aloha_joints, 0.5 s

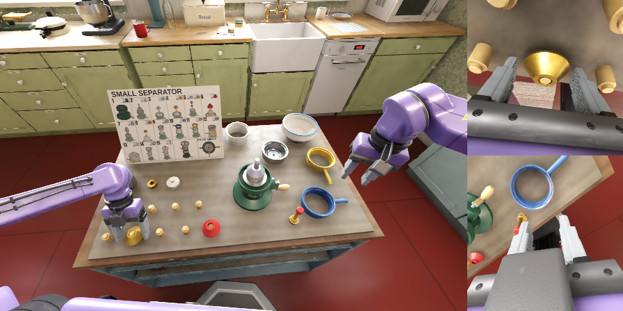R joints 156 64 33 119 83 101 -150, 422 -302 234, 0 0 -100, -36 -93 0, 40. L joints 116 83 41 124 -48 -105 -101, 293 334 37, -43 -6 -90, 15 -99 0, 75. Torso joints 660. Base. Camera 127 5 642, 65 4 -76, 6 -100 0
[2.023, 1.448, 0.721, 2.162, -0.846, -1.829, -1.761, 0.80, 2.722, 1.113, 0.580, 2.081, 1.440, 1.768, -2.614, 0.42, 0.660, 0.000, 0.000, 0.000]

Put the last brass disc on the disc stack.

[2.020, 1.450, 0.718, 2.161, -0.852, -1.821, -1.763, 0.52, 2.721, 1.113, 0.580, 2.081, 1.440, 1.767, -2.614, 0.42, 0.660, 0.000, 0.000, 0.000]
